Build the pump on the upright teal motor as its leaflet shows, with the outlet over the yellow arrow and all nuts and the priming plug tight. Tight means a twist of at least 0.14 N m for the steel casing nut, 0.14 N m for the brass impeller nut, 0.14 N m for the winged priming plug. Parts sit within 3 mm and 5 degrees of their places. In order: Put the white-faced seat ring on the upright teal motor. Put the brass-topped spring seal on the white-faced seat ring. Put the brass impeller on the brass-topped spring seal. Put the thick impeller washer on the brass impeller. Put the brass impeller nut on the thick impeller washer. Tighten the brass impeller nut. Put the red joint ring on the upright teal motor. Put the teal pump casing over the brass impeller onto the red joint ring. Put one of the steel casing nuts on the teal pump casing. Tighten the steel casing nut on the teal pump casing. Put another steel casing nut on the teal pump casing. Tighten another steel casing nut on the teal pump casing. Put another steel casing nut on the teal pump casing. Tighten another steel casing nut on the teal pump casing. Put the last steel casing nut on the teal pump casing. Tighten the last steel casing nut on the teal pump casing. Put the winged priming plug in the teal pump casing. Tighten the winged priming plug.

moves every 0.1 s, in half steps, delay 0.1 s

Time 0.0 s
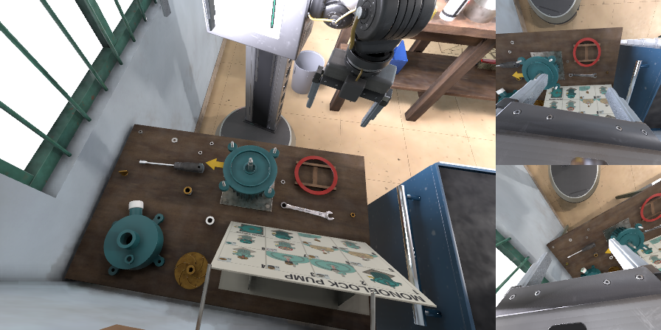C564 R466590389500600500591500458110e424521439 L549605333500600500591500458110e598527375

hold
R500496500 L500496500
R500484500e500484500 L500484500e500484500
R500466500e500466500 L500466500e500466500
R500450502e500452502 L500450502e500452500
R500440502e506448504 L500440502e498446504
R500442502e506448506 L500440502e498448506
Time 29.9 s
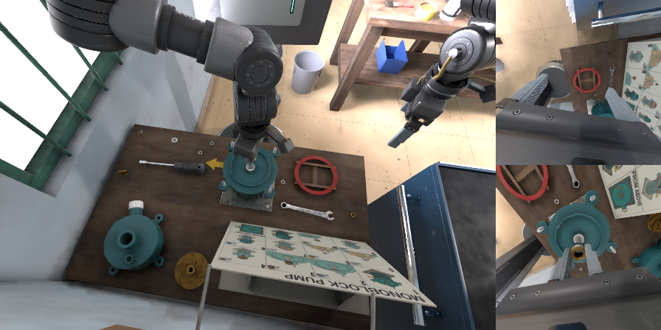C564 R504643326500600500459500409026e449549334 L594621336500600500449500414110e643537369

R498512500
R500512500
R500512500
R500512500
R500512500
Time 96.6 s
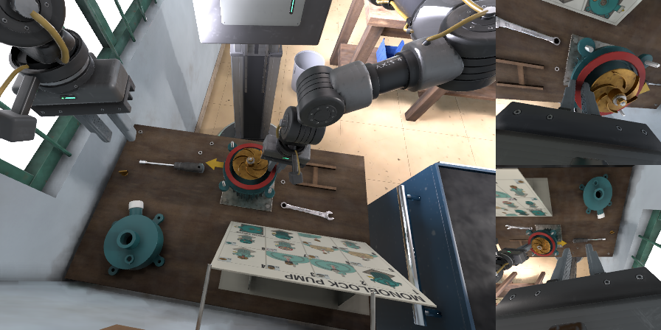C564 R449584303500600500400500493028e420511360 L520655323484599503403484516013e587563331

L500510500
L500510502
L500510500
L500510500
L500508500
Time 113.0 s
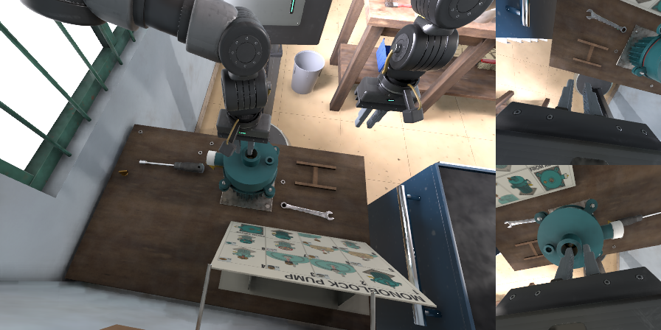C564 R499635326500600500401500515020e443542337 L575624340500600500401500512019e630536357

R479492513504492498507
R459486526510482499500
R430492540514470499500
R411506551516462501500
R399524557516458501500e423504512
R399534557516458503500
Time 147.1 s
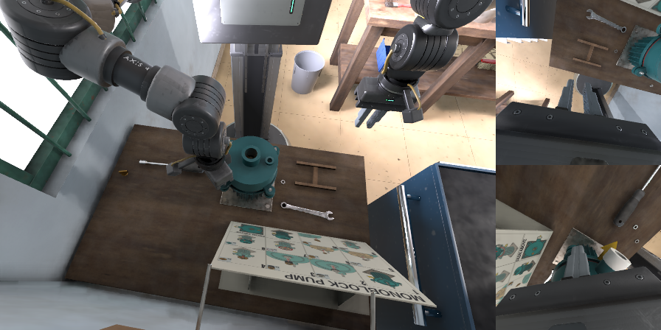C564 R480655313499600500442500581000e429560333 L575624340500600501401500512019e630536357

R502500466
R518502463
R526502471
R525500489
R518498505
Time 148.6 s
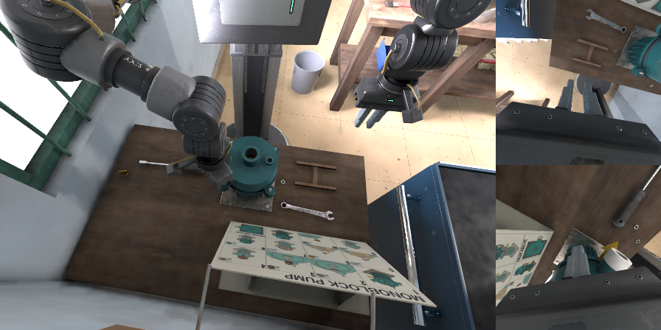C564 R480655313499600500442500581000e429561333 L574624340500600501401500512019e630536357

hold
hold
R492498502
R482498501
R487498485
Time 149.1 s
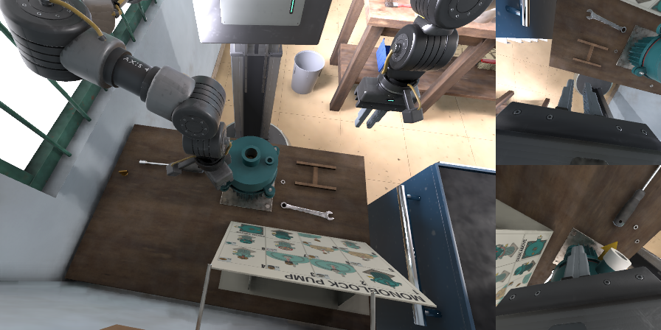C564 R480655313499600500442500581000e429561333 L575624340500600501401500512019e630536357

R502500468
R518500461e534498494
R526500469e538498494
R525500489e524494497
R518500507e512500499
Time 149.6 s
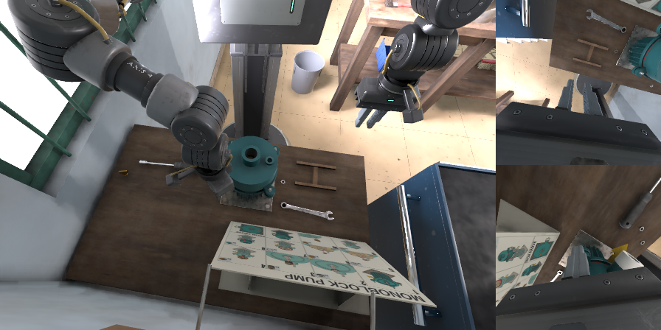C564 R482655307500600500442500581000e432561333 L575625340500600501401500511019e630536357

R503498516
R493498518
R487500521
R487500523
R493500524
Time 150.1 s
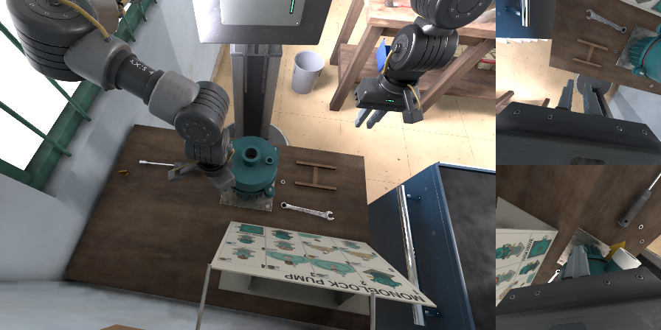C564 R481655310500600499442500581000e431561333 L574624339500600501401500512019e630536357

R499500520
hold
hold
hold
hold
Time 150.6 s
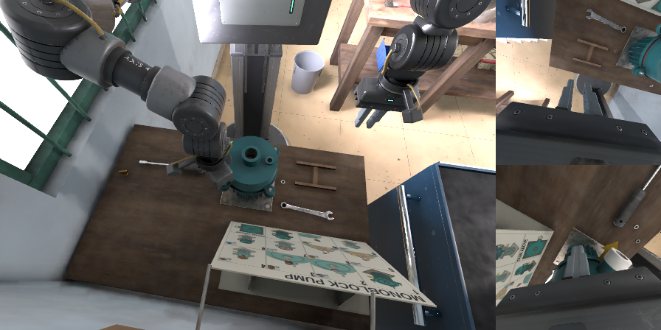C564 R480655313499600499442500581000e429561333 L574624340500600501401500512019e630536357

hold
R492498504
R482498503
R487498487
R502500468
R518502461
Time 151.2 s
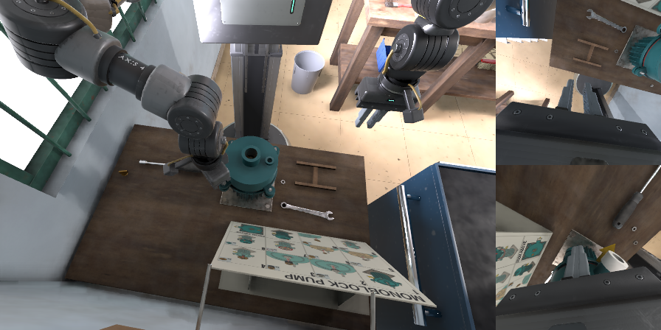C564 R478655313500600500441500581000e427561334 L575624340500600500401500511019e630536357

R526502469
R525500489
R518498505
R503498516
R493498518
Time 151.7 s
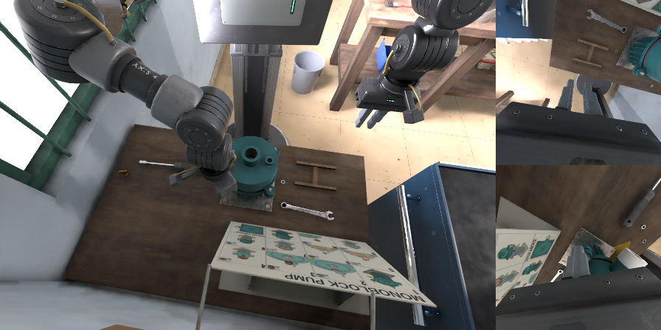C564 R483655307500600500441500581000e433561332 L575625340500600501401499512019e630536357

R487500523
R487500523
R493500526
R499498522
hold
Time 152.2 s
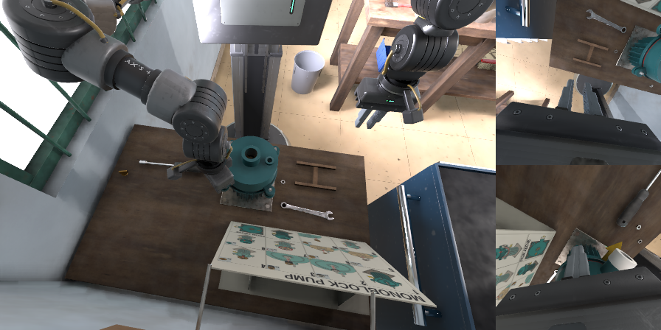C564 R481655311500600499442501581000e429561333 L574625339500600501401500512019e630536357

R503498514
hold
hold
R489492511
R480484509
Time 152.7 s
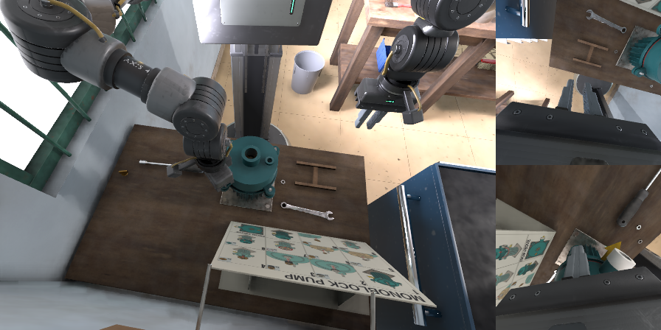C564 R481655311499600498442501582000e429561333 L574625339500600501401500512019e630536357

R478464505e480472509
R486452497e487462509
R492454496
R496466496
R498482498
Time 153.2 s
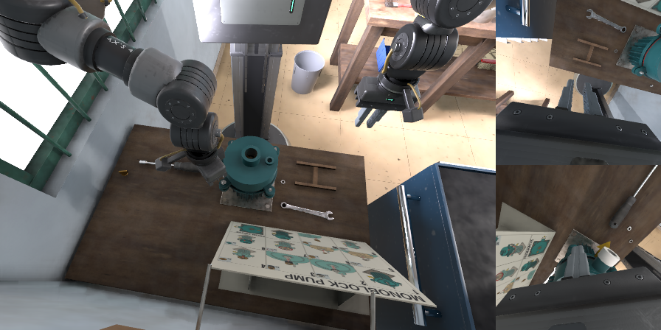C564 R477646312500600500442500581000e425555335 L574624340500600500401500512019e630536357

R500492500
hold
hold
hold
R497482514500480500526
R496464530500456500500
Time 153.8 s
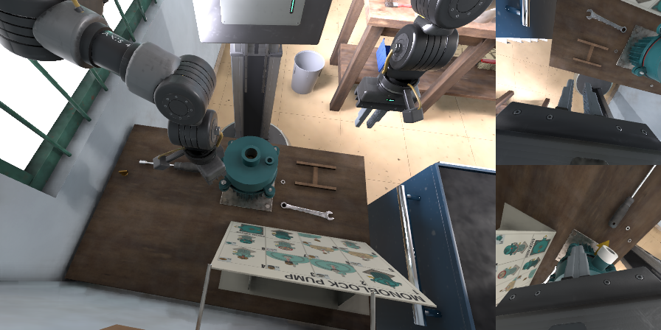C564 R477645312500600500442500581000e425554335 L575624340500600500401500512019e630536357

R493462552500426500500
R490476568500406500500
R488490577502390500500e477470515
R488496579502384500500e479472515
R488500579502382500500e483476513
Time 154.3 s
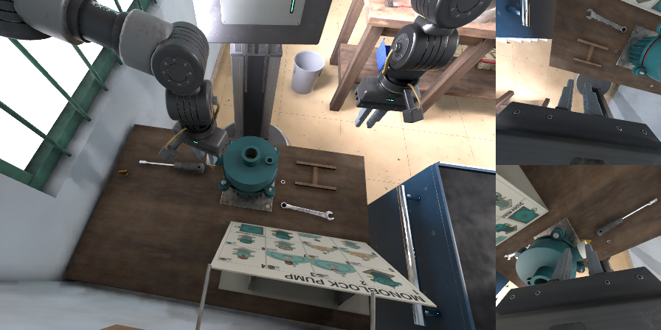C564 R475639324500600499406500533026e421547338 L575624340500600500401500512019e630536357

R488506581502384500500
R488526577502388500500
R490554576500390500500
R490582572500396500500
R491596566502402500500
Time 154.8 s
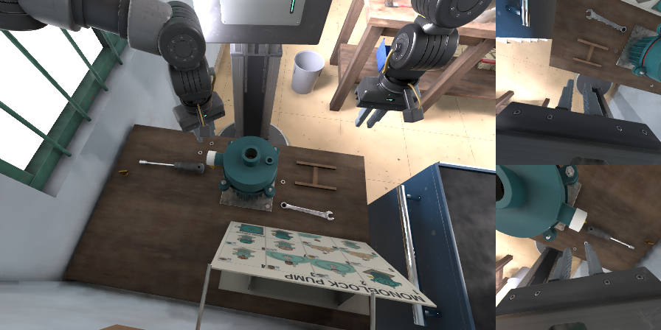C564 R472643343500600500418499442026e418547339 L575624340500600500401500512019e630536357

R491606566502406500500e521592473
R491604566502408500500
R491598564500412500500
R491590558500418500500
R494574546500432498500
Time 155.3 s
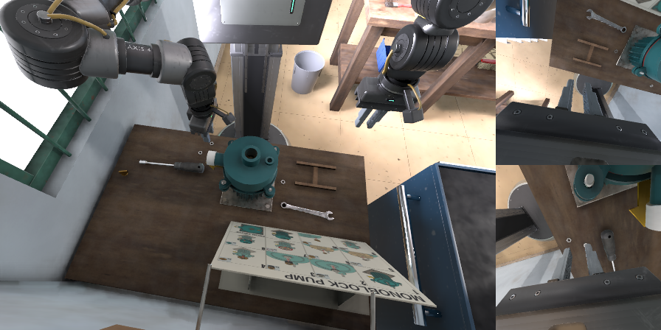C564 R470667358499600500483500402026e424569333 L575624340500600500401500512019e630536357

R496552532500454498500
R497526516500476500500
hold
R500500500500498500500
R500500500
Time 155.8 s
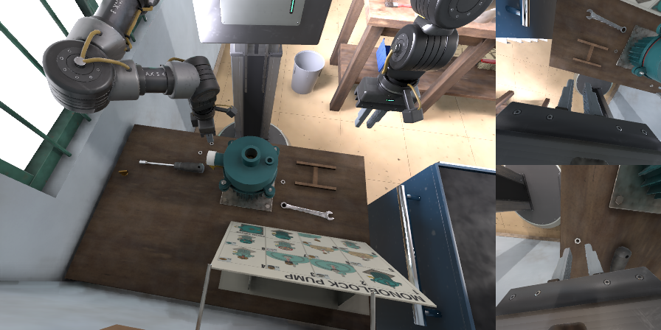C564 R469679365500600500518500402026e426582333 L574624340500600500401500512019e630536357

hold
hold
R500520502
R500540502
R500554504e502546506
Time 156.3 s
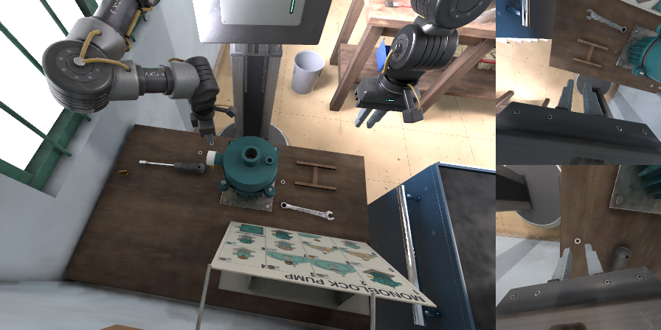C564 R469679365500600500518500402026e425583333 L574624340500600500401500512019e630536357

R500550502498498500500e502542506
R500542502
R500532502
R500518500
R500508500
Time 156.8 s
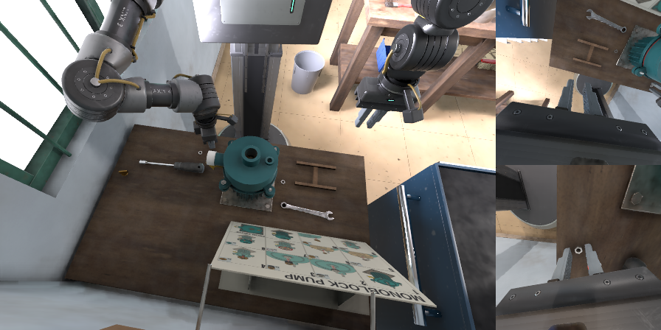C564 R469691366500600500519500402026e425593335 L575624340500600500401500512019e630536357

hold
hold
hold
R500498500500500500474
hold
hold
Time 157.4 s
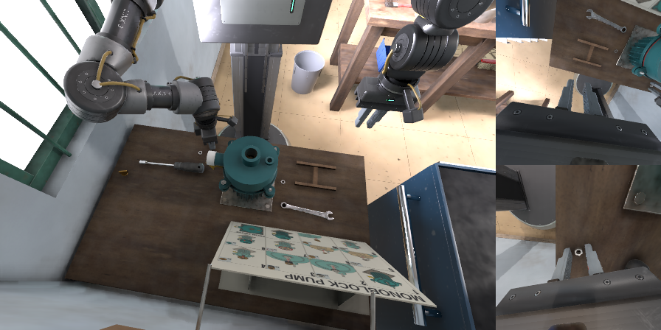C564 R469692366500600499519499402024e425594335 L575624340500600500401500512019e630536357

hold
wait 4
R500478500
R504454498
R514432493500496500500
R527422487502494500500
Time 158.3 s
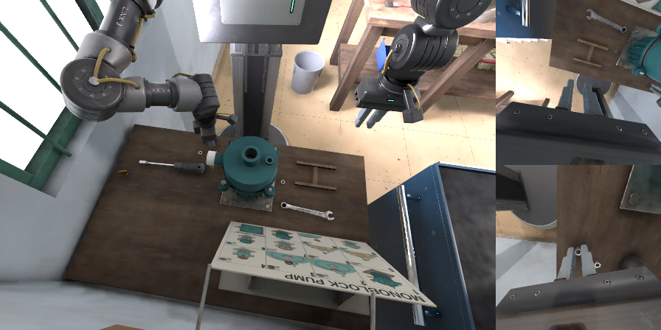C564 R469688366500600499519499402012e425591334 L574624340500600501401500512019e630536357

R539410480502490500500
R549402475500490500500e549394489 Le500502500
R553400473500488502500
R555398473500488502500
R557396473502486500500
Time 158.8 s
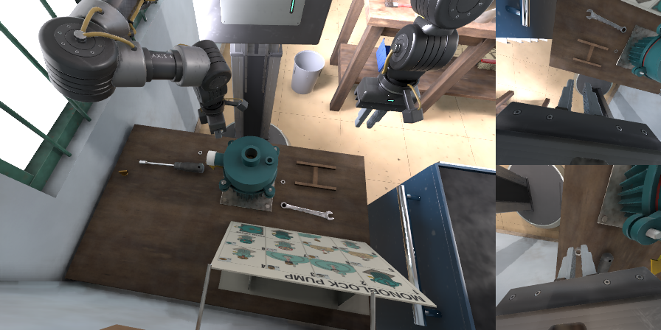C564 R478667361500600499526499404012e434569331 L574624340500600501401500512019e630536357

R555400473500486500500
R560404469500486500500
R568414465500484500500
R582432458500482500500e549442517
R595452453500478500500e563464511
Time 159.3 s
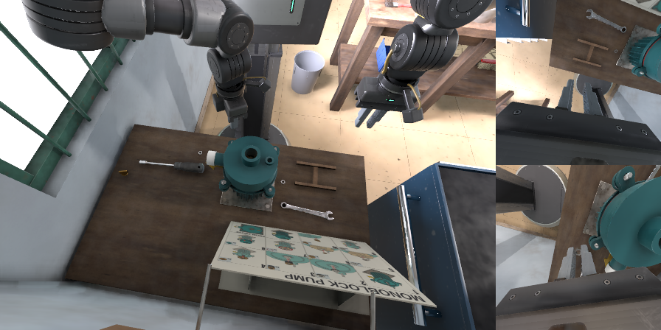C564 R493643354499600500537500407012e442547335 L574624340500600500401500512019e630536357

R601484449500476500500e578490506
R601508447500476498500e582512502
R591532453500478498500e582526502
R576542460500482498500
R551546475498488500500
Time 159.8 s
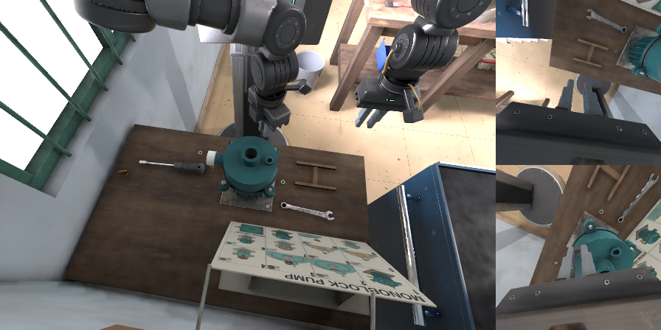C564 R515639342499600501554501416012e460545337 L575624340500600500401500511019e630536357

R527540485498494500500
R508526494
hold
hold
hold
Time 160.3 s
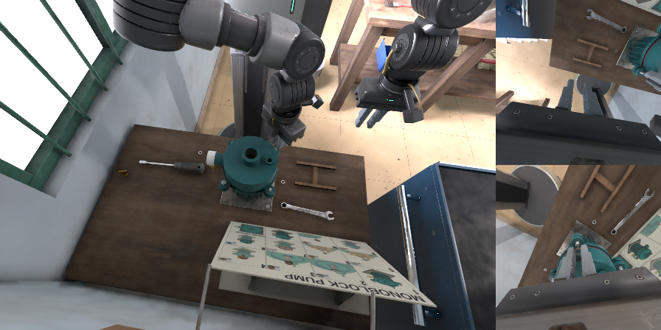C564 R523647339499600500559500419012e468551336 L575624340500600500401500512019e630536357

hold
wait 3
R500502502
R500504502500500498500
R500508504
R498510502
